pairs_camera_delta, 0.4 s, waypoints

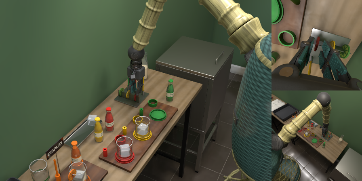R 2 -3 1787, 0 82 57, -87 -29 41, 24. Base. Camera 1946, 0 -82 -57

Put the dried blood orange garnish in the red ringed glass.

position x=+0 y=+15 z=+11 rotation rx=+0.0 ry=-0.4 rz=-0.2 grip=+1 | base forward=+0 left=+0 turn_left=+0.0
